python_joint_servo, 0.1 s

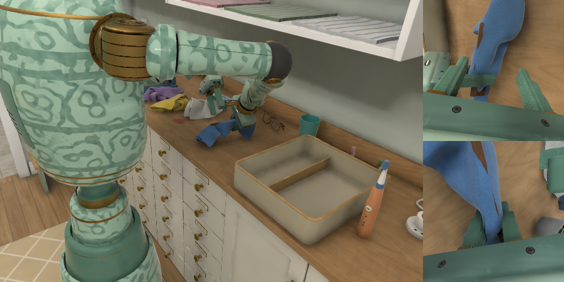R joints 90 23 -123 82 -69 28 -138, 510 -30 58, 11 57 -82, 15 80 58, 20. L joints 40 9 -28 84 102 -120 66, 472 26 111, -14 -60 -78, 18 76 -62, 70. Torso joints 388. Base. Camera -200 -851 600, 52 70 -49, 81 -58 3
right.servo_j([1.568, 0.393, -2.141, 1.423, -1.210, 0.485, -2.415])
right.gripper.move(0.020)
left.servo_j([0.703, 0.153, -0.497, 1.459, 1.786, -2.094, 1.148])
left.gripper.move(0.070)
torso.move(0.388)
base.move(0.000, 0.000, 0.000)

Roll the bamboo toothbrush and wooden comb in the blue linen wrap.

right.servo_j([1.645, 0.331, -2.214, 1.421, -1.248, 0.544, -2.344])
right.gripper.move(0.015)
